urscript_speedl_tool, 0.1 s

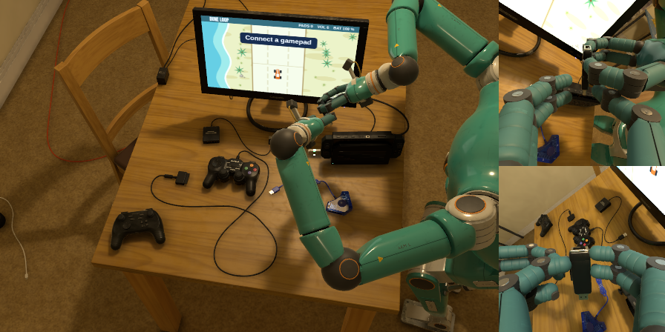R 126 1081 914, -83 56 4, 35 47 81, 18, tips 0 -20 129, 12 16 130, -12 16 130. L 123 1078 865, 41 55 73, 83 -55 -5, 23, tips 0 21 145, 12 -19 147, -12 -19 146. Base. Camera 2097, -5 83 56, 100 6 0

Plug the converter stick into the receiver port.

speedl(in_tool([0.000, 0.000, 0.000, 0.00, 0.00, 0.00]), a=5) # right
rq_move(248) # right
set_thumb([0.000, 0.000, 0.000]) # right
set_index([0.000, 0.000, 0.000]) # right
set_middle([0.000, 0.000, 0.000]) # right
speedl(in_tool([0.000, 0.000, 0.000, 0.00, 0.00, 0.00]), a=5) # left
rq_move(207) # left
set_thumb([0.000, 0.000, 0.000]) # left
set_index([0.000, 0.000, 0.000]) # left
set_middle([0.000, 0.000, 0.000]) # left
set_base([0.000, 0.000, 0.00])
